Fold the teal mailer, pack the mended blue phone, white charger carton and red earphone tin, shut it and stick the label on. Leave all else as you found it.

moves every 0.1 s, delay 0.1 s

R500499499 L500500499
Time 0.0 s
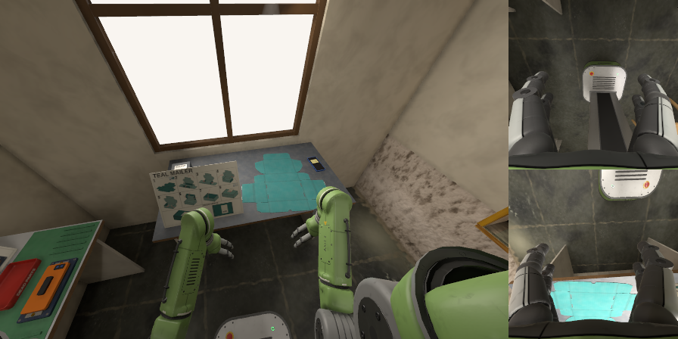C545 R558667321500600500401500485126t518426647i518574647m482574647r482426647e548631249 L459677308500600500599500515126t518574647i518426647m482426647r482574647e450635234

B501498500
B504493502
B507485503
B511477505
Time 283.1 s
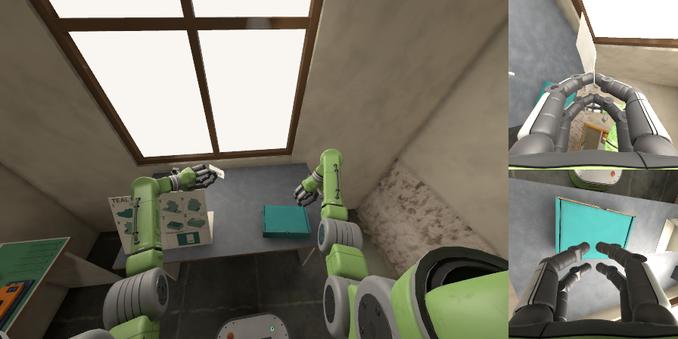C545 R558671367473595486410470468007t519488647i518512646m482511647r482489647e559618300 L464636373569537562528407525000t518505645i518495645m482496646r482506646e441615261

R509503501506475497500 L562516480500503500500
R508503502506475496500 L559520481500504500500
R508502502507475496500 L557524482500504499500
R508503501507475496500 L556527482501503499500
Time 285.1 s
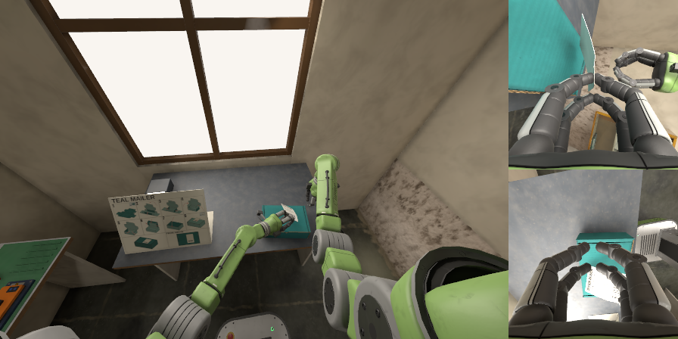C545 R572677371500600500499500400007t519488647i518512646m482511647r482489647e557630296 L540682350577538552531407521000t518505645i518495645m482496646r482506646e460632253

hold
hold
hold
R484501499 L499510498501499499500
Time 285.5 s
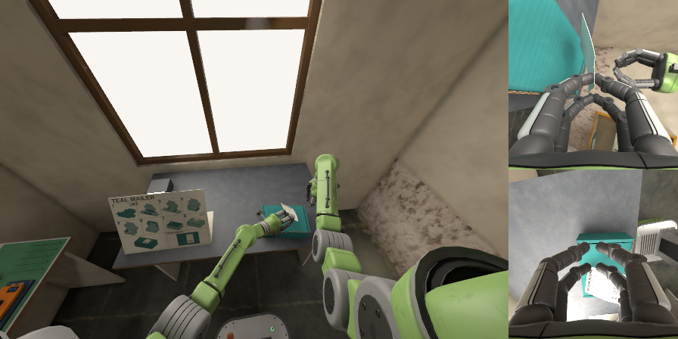C545 R572677371500600500499500400007t519488647i518512646m482511647r482489647e557630296 L540682351577538552531407521000t518505645i518495645m482496646r482506646e460631253

R470504499 L500520497
R464505499 L499522496500499500500
R464504499 L499517498
R464504498 L499516498
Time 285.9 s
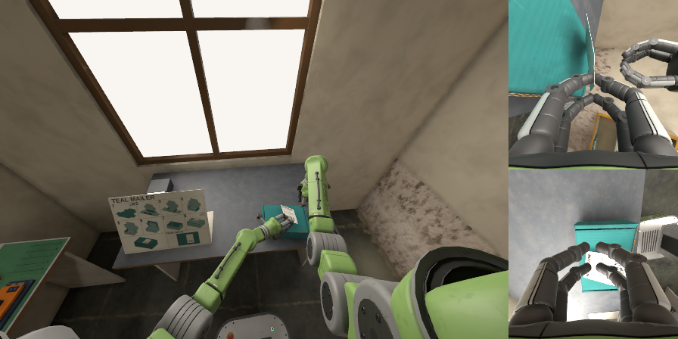C545 R556679371500600500499500400007t519488647i518512646m482511647r482489647e551631295 L541691350576537553530407521000t518505645i518495645m482496646r482506646e461635253

R467504498 L500514499
R479503499 L500509499
R492501499
hold
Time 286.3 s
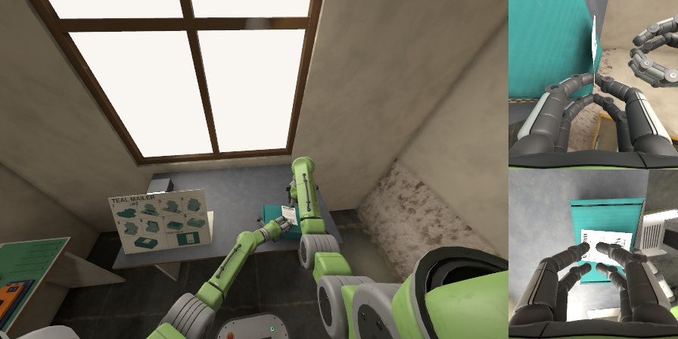C545 R549680371500600500499500400007t519488647i518512646m482511647r482489647e548631295 L541694350576537553530407521000t518505645i518495645m482496646r482506646e461637255

hold
R500499499501499500500
hold
R499499498500500500500
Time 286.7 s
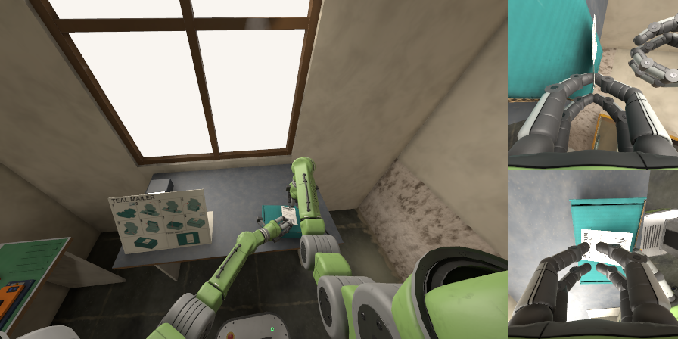C545 R549680371500600501500501400007t519488647i518512646m482511647r482489647e548632294 L541694350576537553530407521000t518505645i518495645m482496646r482506646e461637255

L499499498
hold
hold
hold
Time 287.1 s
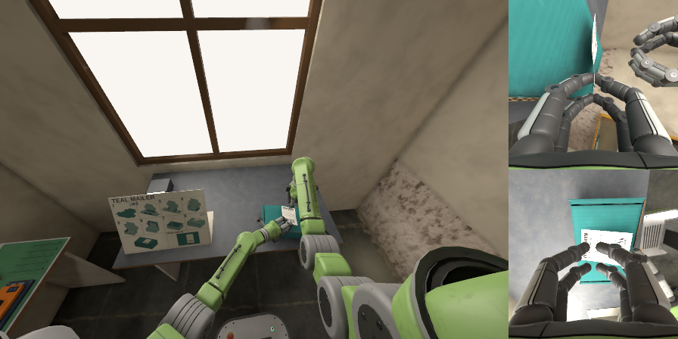C545 R549680371500600500500500400007t519488647i518512646m482511647r482489647e548632294 L541694350576537553530407521000t518505645i518495645m482496646r482506646e461637254

R493521504 L501500500500497500500
R488541508500501500500 L503500501500494500500i500531481
R491543505 L502500502
R496534501 L500500502
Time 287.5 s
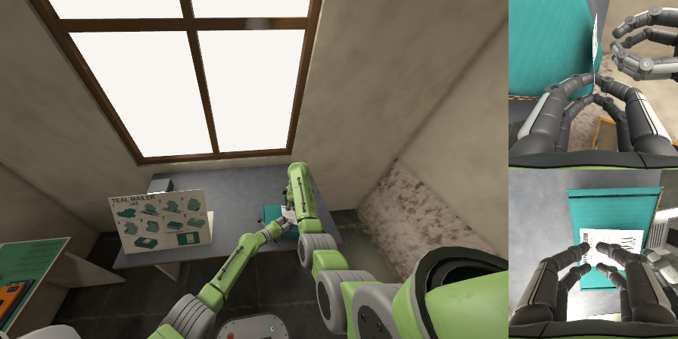C545 R546695373500600499499499400007t519488647i518512646m482512647r482489647e547633296 L541695351573537557529407523000t518505645i518495646m482496646r482506646e462637254

R499524499 L499501501
R500517498
R499508499 L500499499
hold
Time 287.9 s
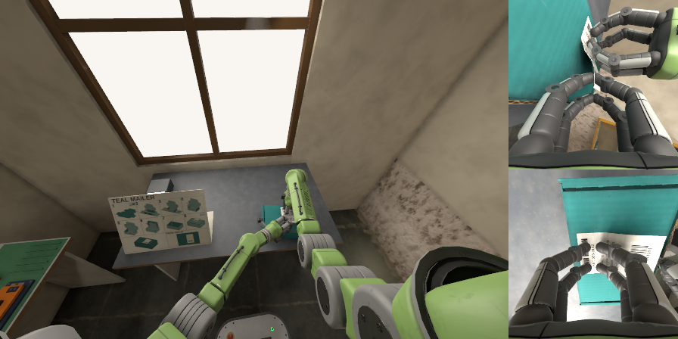C545 R546700374500600501499501400006t519489646i518512646m482512646r482490646e547633296 L541695352573537557529407523000t518505645i518495646m482496646r482506646e462637255

Rr500498501 Li500531479
hold
Ri500500501 Lt500483490i500524485m500526484r500475485
Rt500498501r500497501 Lt500494497i500509496m500509496r500491496
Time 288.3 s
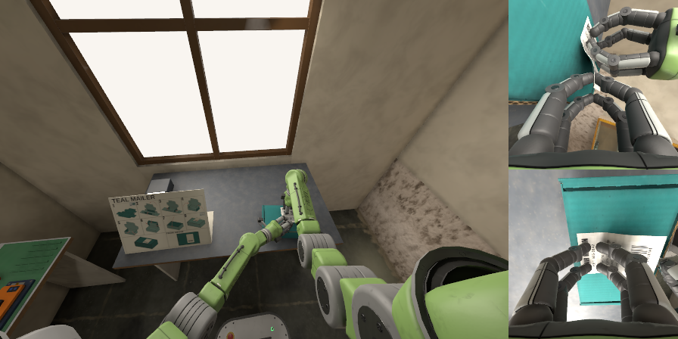C545 R546700374500600501499501400006t519490646i518512646m482512646r482490646e547633296 L541695352573537557529407523000t518505645i518495646m482496646r482506646e462637255

Lt500501500i500499500m500499500r500501500
Lt500501500i500499500m500499500r500501500
Rt500497501r500496501 Lt500502500i500498500m500499500r500501500
Lt500502500i500498500m500498500r500501500
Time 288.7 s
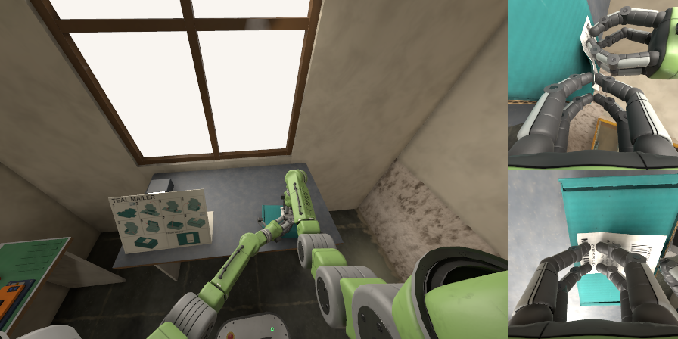C545 R546700374500600501499501400006t519489646i518511647m482512646r482490646e547633297 L541695352573537557529407523000t518507646i518493647m482494647r482508646e462637255

Rm500500501r500496502 Lt500506500i500494500m500493500r500505500
Lt500506501i500491500m500491500r500506500
Lt500506501i500491500r500506500
Rt499497502r500496502 Li500492500
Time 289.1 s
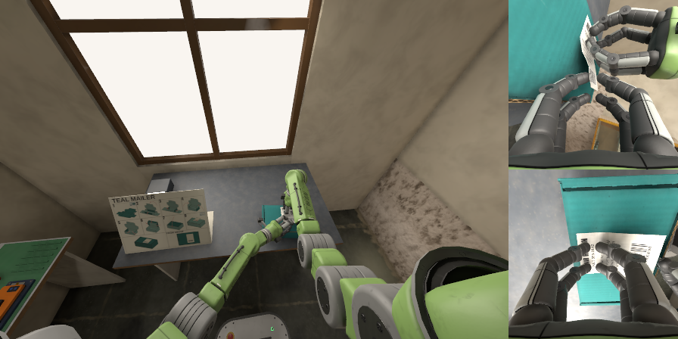C545 R546700374500600501499501400006t519489646i518511647m482511647r482489646e547633297 L542695352573537557529407523015t518514647i518484647m482486647r482514646e462637256

hold
hold
Li500499500
Ri500501500m500501500 L498500494i500501500
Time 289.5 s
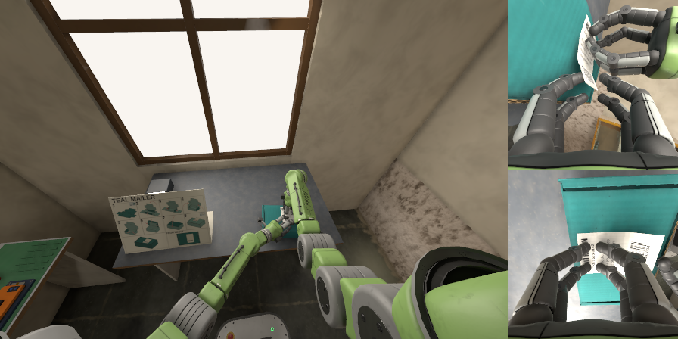C545 R546700374500600501499501400006t518489647i518511647m482511647r482489646e547633297 L542695352573537557529407523019t518515647i518481647m482485647r482515646e462637256

Rt500496501 L498499488
Rr500495502 L499499484i500502499
Rt500495502 L497499482i500502499
L488495478i500502500
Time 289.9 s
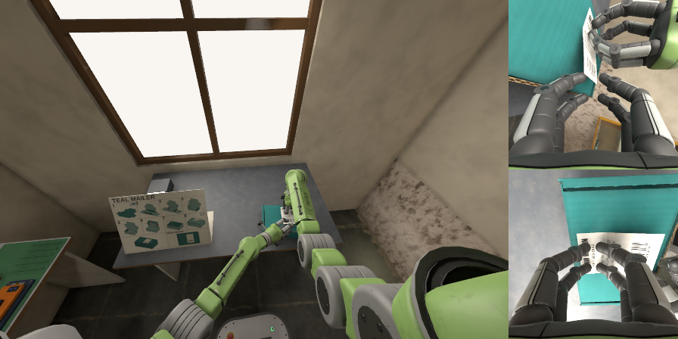C545 R546700374500600501499501400006t518489646i518512647m482512647r482489646e547633297 L541695346573538557530407523017t518515647i518482646m482485647r482515646e460637250

L477490474
L469488475
Rt500495502 L465486479i500501500
Rr500495502 L464486482
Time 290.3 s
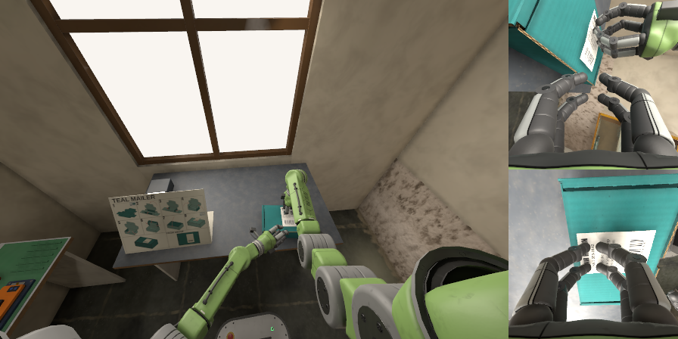C545 R546700374500600501499501400007t518489647i518512647m482512647r482489646e547633297 L527689334573538557530407523016t518515647i518484646m482485647r482515646e452635237

R500504497 L466487485
R500497497r500494502 L479491491
R500490495r500495502 L493496497
R499490481t500499500r500498501
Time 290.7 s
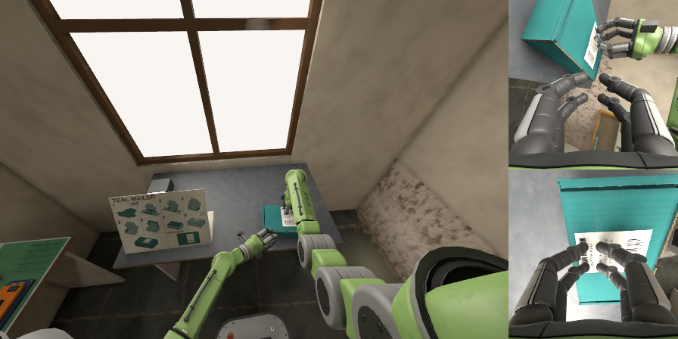C545 R546698373500600500499500400011t518485648i518512647m482512647r482484648e547634296 L520686331573538557529407523016t518515647i518484646m482485647r482515646e448633229

R499496467t500503499r500503499
R500507472r500504499
R500513488t500503499r500504498
R500511498
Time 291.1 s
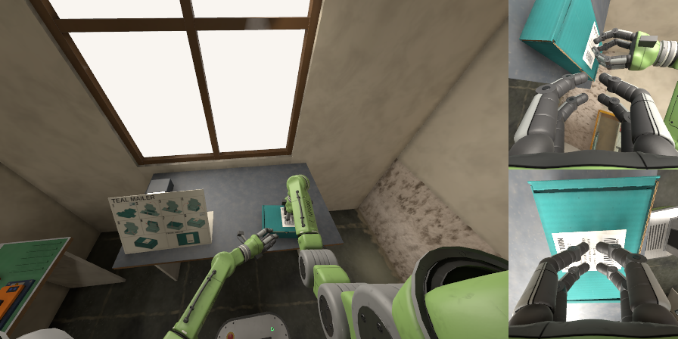C545 R546700365500600501499501400007t518489647i518512647m482512647r482488646e547639287 L520686331573537557529407523016t518515647i518484646m482485647r482515646e448633229

R499503500
R499496499
R500489495
R500489480
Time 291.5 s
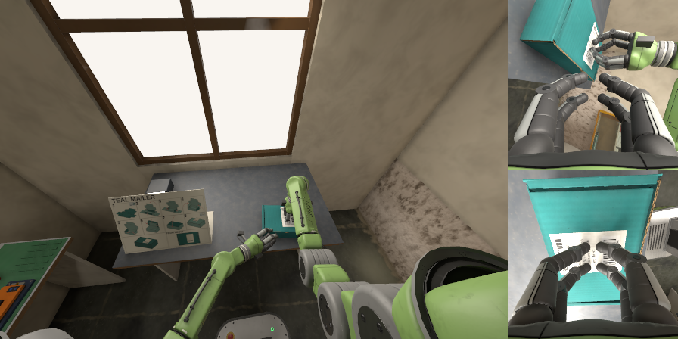C545 R546698362500600500499500400007t518488647i518512647m482512647r482489646e547639285 L520687331573537557529407523016t518515647i518484646m482485647r482515646e448633228

R499495466e500514470
R499507472e500512477
R500514489e500506492
R500511499
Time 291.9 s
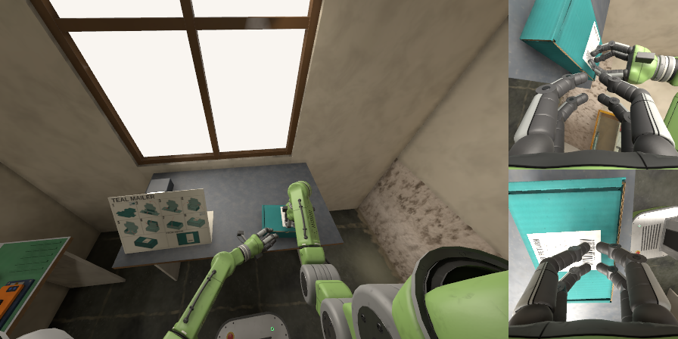C545 R546700355500600501499501400007t518489646i518512647m482512647r482489646e547642278 L520685331573537557529407523016t518515647i518484646m482485647r482515646e448633229

R500502501
R499486499i500499500m500499500
R500472499
R500476499
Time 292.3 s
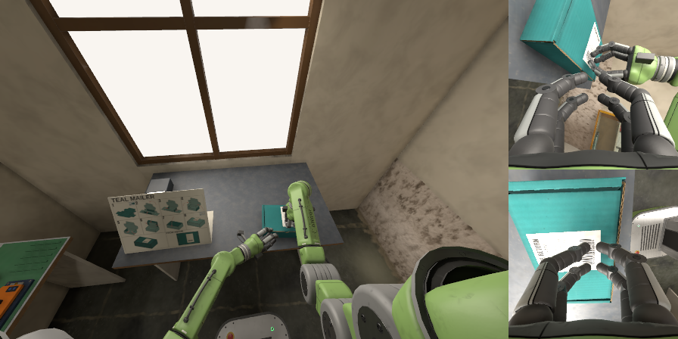C545 R546693354500600501499501400007t518488647i518512647m482512647r482489646e547641277 L520686331573537557529407523016t518515647i518484646m482485647r482515646e448633228

hold
hold
hold
hold
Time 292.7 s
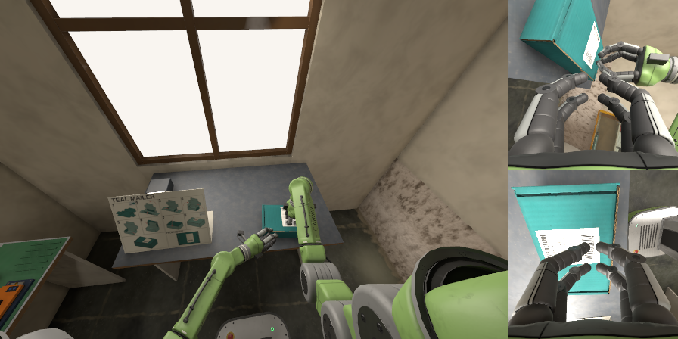C545 R546692354500600500499500400007t518488647i518511647m482511647r482489646e547641278 L520686331573537557529407523016t518515647i518484646m482485647r482515646e448633228

R500499499
hold
L500500499
hold
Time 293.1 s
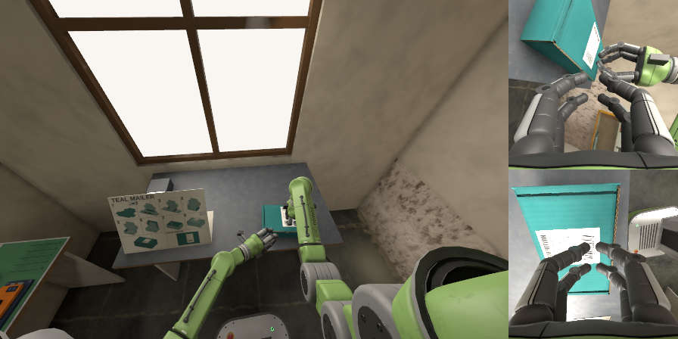C545 R546692354500600500499500400007t518488647i518511647m482511647r482489646e547641278 L520686331573537557529407523016t518515647i518484646m482485647r482515646e448633228

hold
R514485499t500497500i500503500m500503500r500497501 L496492504t500503500i500498500m500497500r500503500
R528470498t500492500i500509500m500508500r500492501 L493484509t500508500i500492500m500492500r500508500
R535464497t500487500i500514500m500514500r500486500 L492480511t500513500i500487500m500487500r500513500
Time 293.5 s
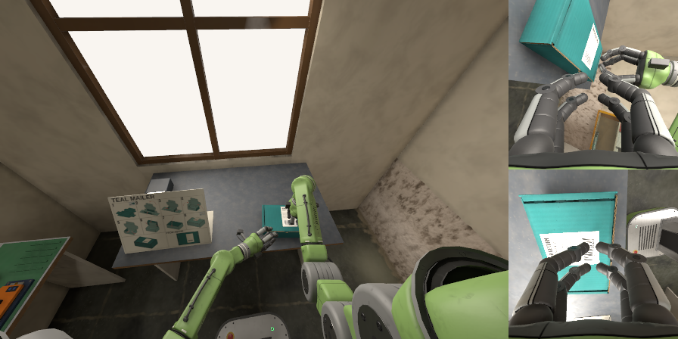C545 R553684354500600501499501400017t518483647i518516647m482516647r482484647e549639278 L518681334573537557529407523025t518521647i518480646m482480647r482520646e449632229

R536465497t500484500i500517500m500517500r500483500 L493480510t500516500i500483500m500483500r500517500
R536465498t500483500i500518500m500518500r500482500 L492480511t500517500i500482500m500482500r500518500
R532467498t500482500i500519500m500519500r500481500 L492481511t500517500i500482500m500482500r500518500
R520478498t500482500i500519500m500519500r500481500 L495488507
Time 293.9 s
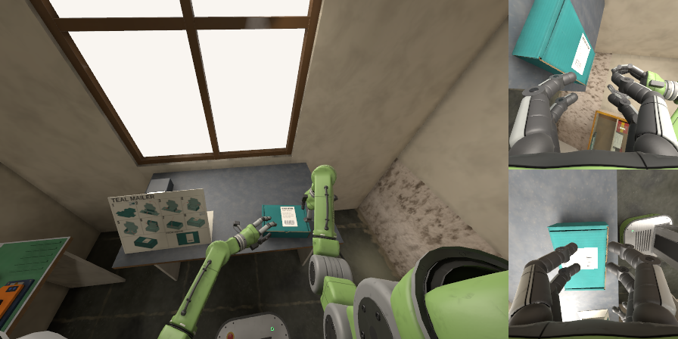C545 R567670354500600501499501400060t518461647i518538647m482538647r482462647e553634281 L515674338573537557529407523067t518542647i518459647m482459647r482541647e449629231

Rt500482500i500519500m500519500r500481500
Rt500483500i500518500m500519500r500481500 Lr500503500
Rt500486499i500514499m500515499r500485499
hold
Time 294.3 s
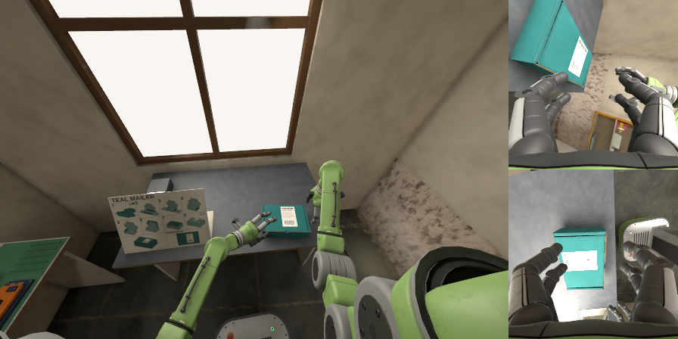C545 R568669353500600500499500400101t518441647i518558647m482559647r482441647e554633282 L515673339573537557529407523074t518545647i518455647m482455647r482545647e449629231

hold
Rt500499500i500502500m500501500r500499500 L500499498
hold
hold
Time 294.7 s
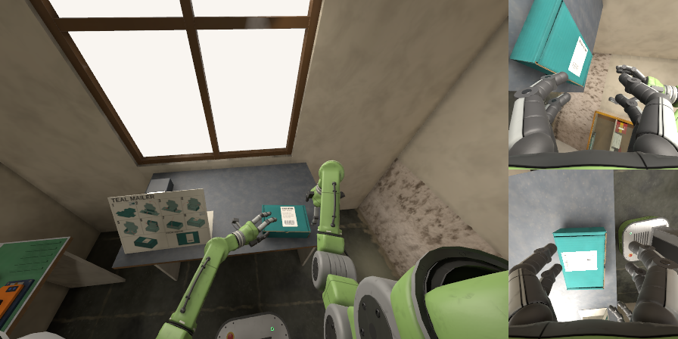C545 R568669353500600500499500400106t518439646i518561646m482561646r482439646e554633282 L515673338573537557529407523075t518545647i518455647m482455647r482545647e449629231

hold
hold
R500499499
hold
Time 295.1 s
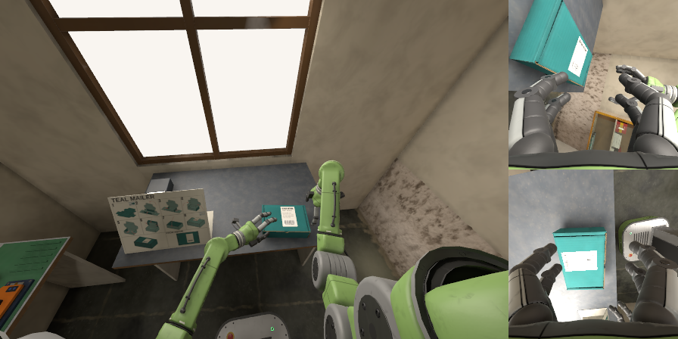C545 R568669353500600500499500400106t518439646i518561647m482561646r482439647e554633282 L515673338573537557529407523075t518545647i518455647m482455647r482545647e449629231

hold
hold
hold
hold
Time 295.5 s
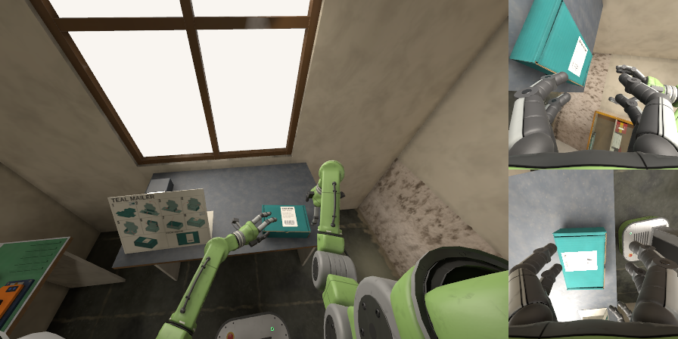C545 R568669353500600500499500400106t518439646i518561647m482561646r482439647e554633282 L515673338573537557529407523075t518545647i518455647m482455647r482545647e449629231

done
